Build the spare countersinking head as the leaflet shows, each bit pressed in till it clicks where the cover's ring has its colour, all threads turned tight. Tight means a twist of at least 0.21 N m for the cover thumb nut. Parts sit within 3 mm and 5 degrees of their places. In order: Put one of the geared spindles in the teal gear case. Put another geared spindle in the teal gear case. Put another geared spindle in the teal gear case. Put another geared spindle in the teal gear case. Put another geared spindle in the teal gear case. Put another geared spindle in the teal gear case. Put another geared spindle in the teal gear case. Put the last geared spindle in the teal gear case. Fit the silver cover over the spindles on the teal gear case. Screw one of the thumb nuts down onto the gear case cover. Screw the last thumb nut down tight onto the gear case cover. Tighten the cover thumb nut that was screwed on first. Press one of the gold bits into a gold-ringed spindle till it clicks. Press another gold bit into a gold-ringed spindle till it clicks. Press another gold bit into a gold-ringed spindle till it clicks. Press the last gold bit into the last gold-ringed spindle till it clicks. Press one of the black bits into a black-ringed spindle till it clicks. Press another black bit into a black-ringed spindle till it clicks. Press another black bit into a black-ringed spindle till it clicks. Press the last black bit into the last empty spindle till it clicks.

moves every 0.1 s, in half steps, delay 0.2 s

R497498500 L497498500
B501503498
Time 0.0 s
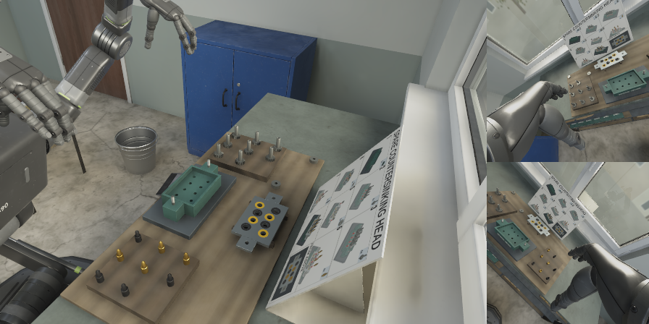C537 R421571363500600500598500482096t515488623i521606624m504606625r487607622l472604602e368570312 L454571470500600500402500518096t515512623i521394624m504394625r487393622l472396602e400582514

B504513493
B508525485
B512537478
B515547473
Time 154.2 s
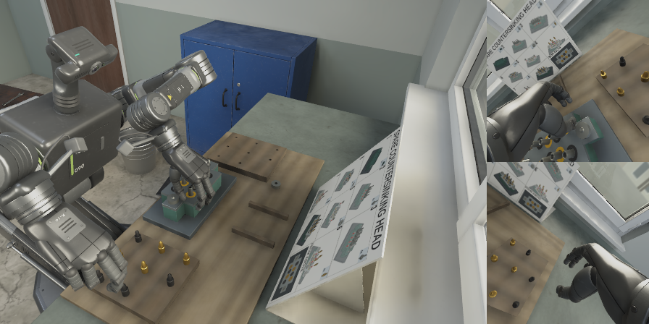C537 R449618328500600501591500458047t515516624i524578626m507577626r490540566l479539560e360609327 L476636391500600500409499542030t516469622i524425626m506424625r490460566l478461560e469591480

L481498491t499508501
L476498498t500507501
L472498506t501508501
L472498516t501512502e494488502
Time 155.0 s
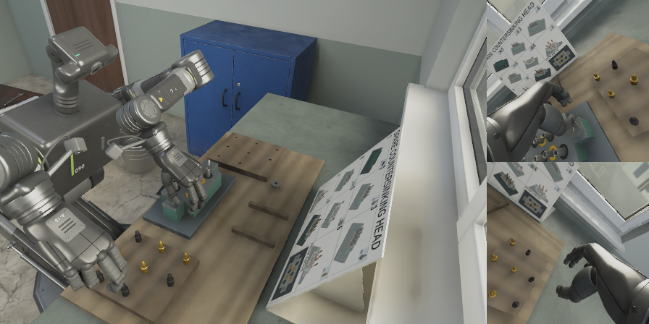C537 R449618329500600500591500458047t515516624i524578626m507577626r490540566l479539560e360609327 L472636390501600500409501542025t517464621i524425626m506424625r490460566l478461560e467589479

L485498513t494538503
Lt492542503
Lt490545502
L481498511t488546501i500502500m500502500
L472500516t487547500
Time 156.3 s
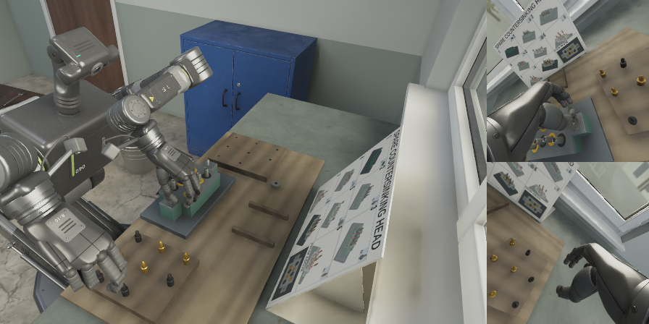C537 R449618329500600500591500458047t515516624i524578626m507577626r490540566l479539560e359609327 L468636393501600499401502513015t522457620i524426626m506426625r490460566l478461560e462586474

L474502509502426503500t480548502
L472502506502454503500t479546501
L472504506502482503500t478543500
Lt477540500
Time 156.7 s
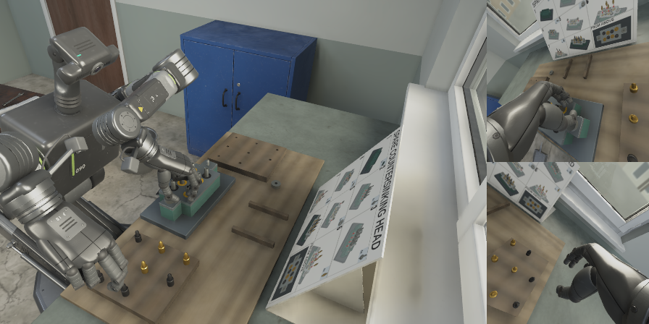C537 R449618329500600500591500458047t515516624i524578626m507577626r490540566l479539560e360609327 L469635394502600499408501460021t523462622i524426626m506426625r490460566l478461560e455586463

Lt476536499m500501500
Lt491508498
L499502506t509485502
Lt513481502m498507499
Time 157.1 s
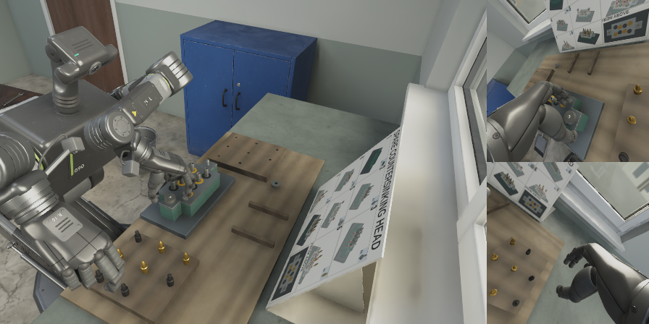C537 R448618329500600500591500458047t515516624i524578626m507577626r490540566l479539560e359609327 L465635394501600499409501458061t501500622i524426626m508422626r490460566l478461560e454587462

Lm498507499
Lt505493500m498506499
Lt502501500i500501500
L493504507t501497500i500506500m498507499
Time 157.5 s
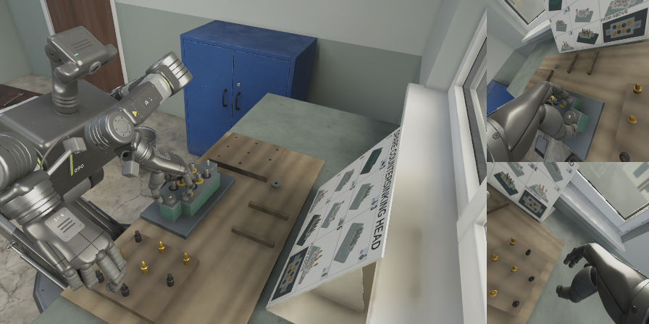C537 R449618329500600500591500458047t515516624i524578626m507577626r490540566l479539560e360609327 L466636394501600500409500458041t513482624i524426626m508425626r490460566l478461560e454587462

L490508510t501496500m499506500
L490508510i500506500
Lt500496500i500506500m499504500
Lt500496500i500506500m499504500
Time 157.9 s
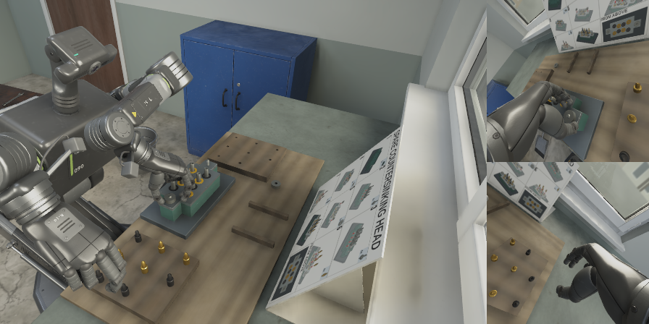C537 R449618329500600500591500458047t515516624i524578626m507577626r490540566l479539560e360609327 L465637394501600500409500458032t515479624i524432626m507433625r490460566l478461560e454587462

Lt500496500i500506500m499505500
L499500506501522502500t500501500i500501500m499504501
L499500506501558502500t500494499i499504499m499501500
L499500506498586501500t501482496i498509497m500505497r500500498l501499498e543494563
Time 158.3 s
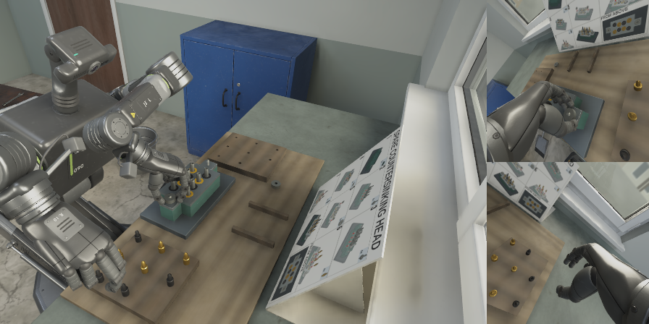C537 R449618329500600500591500458047t515516624i524578626m507577626r490540566l479539560e360609327 L465637395501600500409500458025t515476625i524437626m507437625r490460566l478461560e455587463

L499500506498594501500t501472491i498513495m500509495r500500497
L501500504500598500500t500472490i498514495m500510495l501499497
L501500504500598500500t498473490i498513495m499512495r500500497e556524573
L502498506500598500500t495474491r500500497l500500498
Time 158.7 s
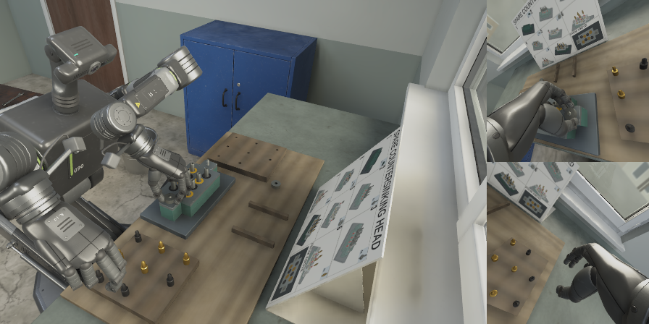C537 R449618329500600500591500458047t515516624i524578626m507577626r490540566l479539560e360609327 L464637395500600500401500513018t520472624i523440625m506439624r490460564l479460558e464587476

L502498506500598500500t491474491m500509496l500500498
L501500504500600500500t487475491i499514495r500500497l500500498e551558557
L501500504500600500500t483477491i498515495l500499498
L502498506498576501500
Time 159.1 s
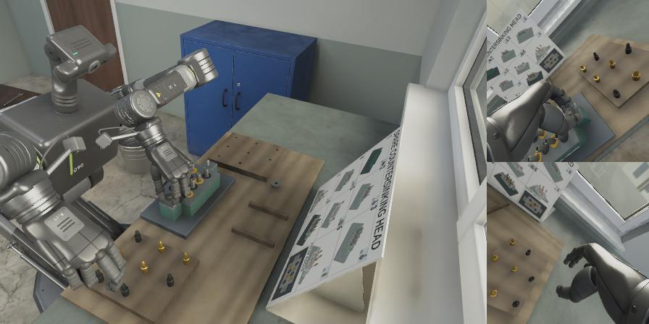C537 R449618329500600500591500458047t515516624i524578626m507577626r490540566l479539560e360609327 L464637394500600500430500571013t528468623i523440625m505442623r490460561l479460555e474595489

L508498511498540501500t491481492i498511496r500499498l500499498
hold
L510498510500502500500
L508498511t490490496m499510496r500499498l500499498
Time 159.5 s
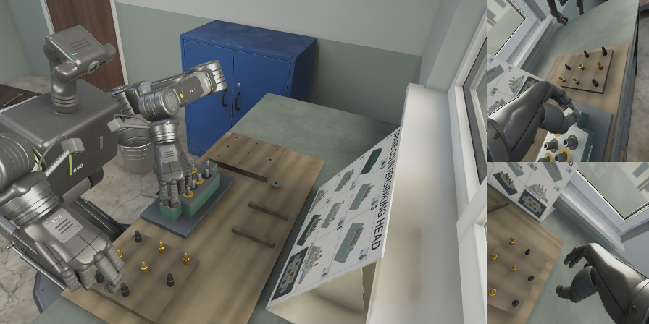C537 R449618328500600501591500458047t515516624i524578626m507577626r490540566l479539560e360609327 L463637394500600500465500594004t528460621i523443624m506440624r490459558l478459553e478602493

Lt492491497r500499499
L505494511t490499500i498504498m500504498r500500501l501501501
L505492511t489513504i500493500m501494500r500501504l501502506
L503492510t488522505i500486501m501489501r500501508l501502507
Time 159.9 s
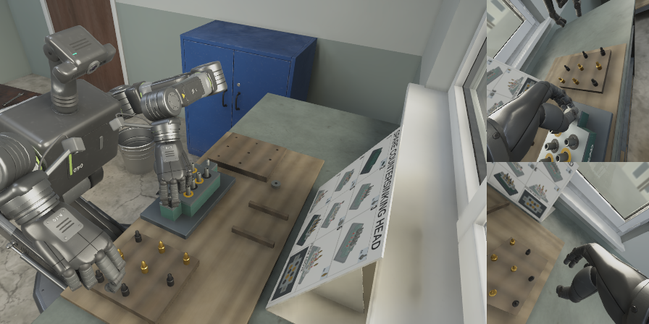C537 R449618329500600500591500458047t515516624i524578626m507577626r490540566l479539560e360609327 L463637394500600499466500594001t529456619i524442625m506439624r491459557l479459552e478602493

L503492510t486524505i500487501m501489501l500501506
Lt484526505m500492501l500501504
L505500506500490500500t485519501i500497500m500497500r499500502e494488499
L498500501501452502500t497503500r500500502e476458480
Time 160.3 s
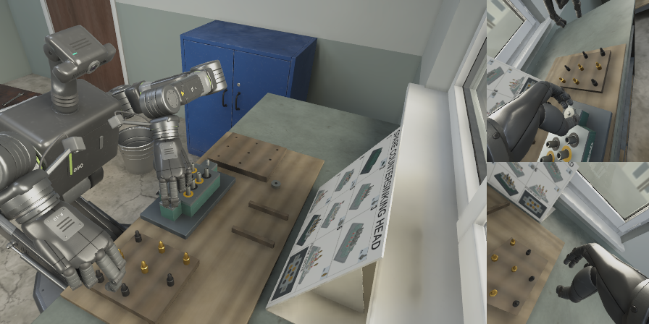C537 R449618329500600500591500458047t515516624i524578626m507577626r490540566l479539560e360609327 L464636395500600500465500594035t517478624i524428625m507428625r491459564l479461559e478601494

L494496499500410500500t501496500m500501500r500500501
L496496501502384499500t504493500
L498496501500380497500
L501498502500378500500e431456409
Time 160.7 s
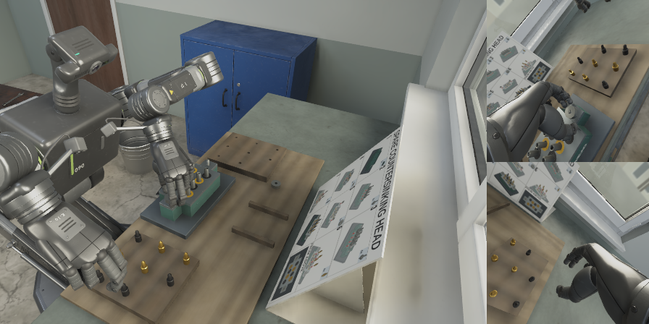C537 R449618329500600500591500458047t515516624i524578626m507577626r490540566l479539560e360609327 L463636395499600500425499567037t514480625i524428625m506428625r490460566l479461560e472591487

L502498503500380500500
L501496504502378499500
L498498504502388499500
L497498502502430499500
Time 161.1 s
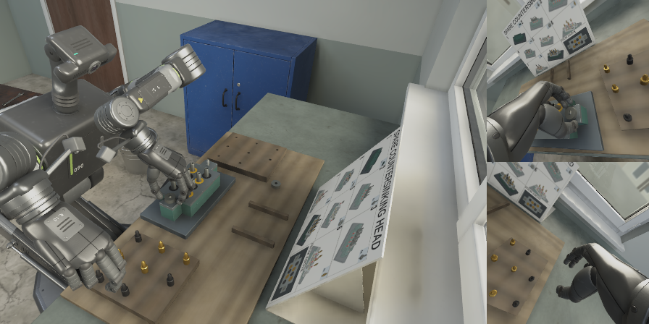C537 R449618329500600500591500458047t515516624i524578626m507577626r490540566l479539560e360609327 L464636395499600500400499491035t515478624i524428625m506428625r490460566l479461560e459585470

L498498504502470499500e478502474
hold
Lm499498501
Lm499499501
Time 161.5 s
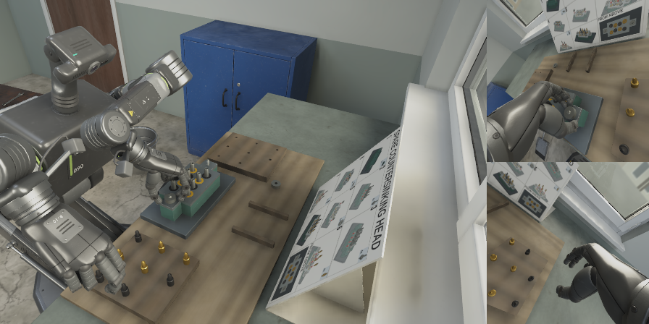C537 R449618329500600500591500458047t515516624i524578626m507577626r490540566l479539560e360609327 L463636394501600500408501461034t515478624i524428625m507430625r490460566l479461560e454586463

L500502507t500495500i500505500m499504501
L503504510
L503504510t500495500i500505500m499505500
Lt500495500i500505500m500505500
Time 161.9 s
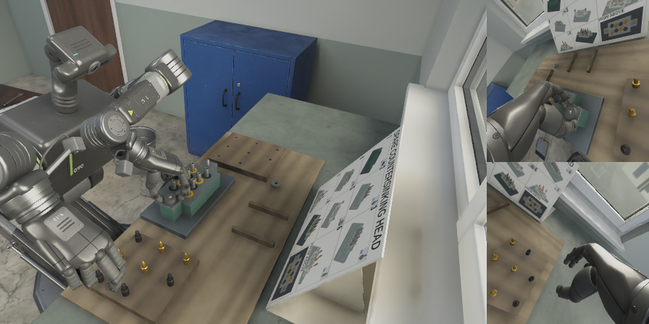C537 R449618329500600500591500458047t515516624i524578626m507577626r490540566l479539560e360609327 L464636395501600500408501461027t515475624i524431625m506435625r490460566l479461560e454586463

L501498504t499500500i500505500m500505500
Lt500500499i500505500m500505500
L500496503498520501500i500505500m500501500
L500498503498554501500t500499500i500505500m500499500
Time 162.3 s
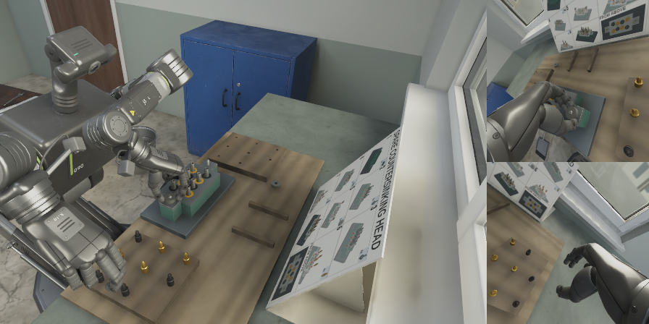C537 R449618329500600500591500458047t515516624i524578626m507577626r490540566l479539560e360609327 L464636396500600500408500460022t515476625i524437625m506440626r490460566l479461560e455586464

L498496504500580500500t500497500i500501500m500501500
L497498502500590500500t501486497i499506497m500507497r500500499l500500498e544502564
L496498501500570500500t502478494i498510496m499511496r500500497
Lt501482495m499508496l501500497
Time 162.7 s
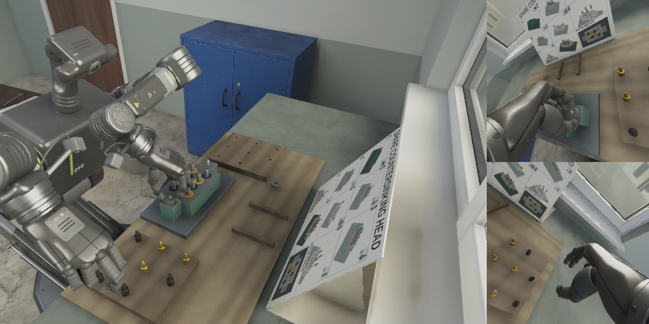C537 R449618329500600500591500458047t515516624i524578626m507577626r490540566l479539560e360609327 L464636396500600501400500505021t515475625i524437626m506441625r490460566l479461560e461586473

L497496500498510501500t502482495i498513496m500508497r500500497l501499497
Lt502480494i497515495m500507496r500500497
Lt503477492i497516494m500509496l500500498
L497496500500506500500t503474491i497517494m500510495r500500497l500500498
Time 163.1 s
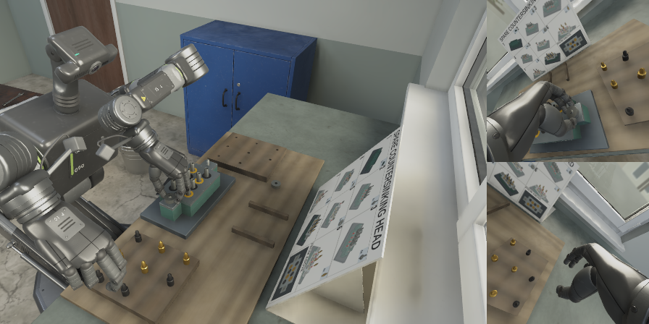C537 R449618329500600500591500458047t515516624i524578626m507577626r490540566l479539560e360609327 L464636396500600500402500521017t515472624i524437626m506444624r490460562l479460556e464586477

L497496500500530500500l500500498
L497496500498550501500t503473490i497519493m499511495r500500497l500499498
L496496498497542500500l500499498
Li497520493m499508496r499499498l500499498
